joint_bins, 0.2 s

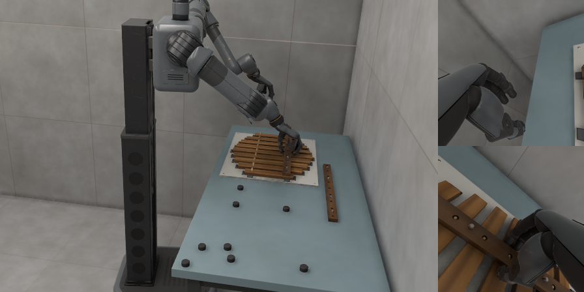R joints 54 13 -92 79 17 -75 107, 520 96 41, 0 -1 -100, 99 -15 0, 38, tips 16 19 124, 26 73 125, 6 74 125, -13 41 60. L joints 37 109 -87 129 14 -41 113, 432 433 163, 0 -1 -100, -86 -50 1, 40, tips 17 -18 124, 26 -75 124, 6 -75 125, -13 -40 66. Torso joints 769. Base. Camera 188 -1777 814, 1 93 -38, 100 0 4

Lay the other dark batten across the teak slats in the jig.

129 130 131 134 129 124 126 103 128 128 128 128 128 128 128 128 128 128 128 130 128 128 128 128 128 128 128 105 128 128 128 128 128 128 128 128 128 128 128 128 128 128 128 128
